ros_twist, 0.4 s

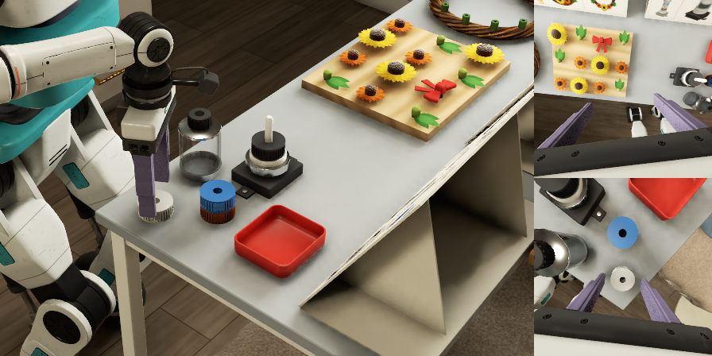R 390 -237 41, 0 0 -100, 27 -96 0, 75. L 522 196 259, 0 0 -100, 0 -100 0, 128. Camera 943 -1141 889, -30 73 -61, 92 40 3

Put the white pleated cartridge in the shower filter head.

right_twist: {linear: {x: -0.001, y: -0.001, z: -0.059}, angular: {x: 0.02, y: 0.01, z: 0.00}}
right_gripper: {position: 0.035}
left_twist: {linear: {x: 0.000, y: 0.000, z: 0.000}, angular: {x: 0.00, y: 0.00, z: 0.00}}
left_gripper: {position: 0.128}
